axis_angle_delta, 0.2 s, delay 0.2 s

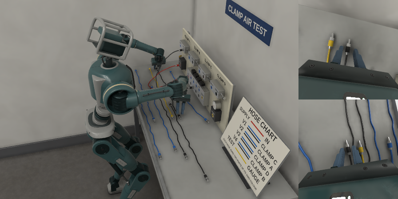R 439 -58 34, -25 -50 -83, -96 0 28, 24. L 449 580 27, 0 51 -86, 100 -3 -1, 32. Base. Camera -64 -1524 1228, 17 80 -58, 97 -23 -4

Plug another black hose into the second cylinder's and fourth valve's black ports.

right position: 0.0 -0.2 -1.5; rotation: -0.06 0.92 0.38 0.2
left position: 0.0 0.2 -1.4; rotation: 0.05 -0.89 -0.45 0.1
